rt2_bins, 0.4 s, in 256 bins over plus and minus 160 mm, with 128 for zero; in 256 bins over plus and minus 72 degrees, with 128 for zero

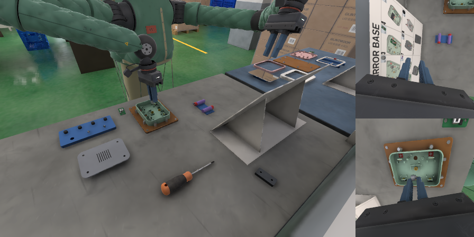R 542 -334 83, 15 0 -99, -99 2 -15, 12. L 844 -20 289, 5 -37 -93, -93 32 -18, 23. Camera 1042 -678 473, -54 54 -64, 69 72 3

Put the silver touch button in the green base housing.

0 137 163 126 129 110 173 234 50 112 95 112 120 116 201
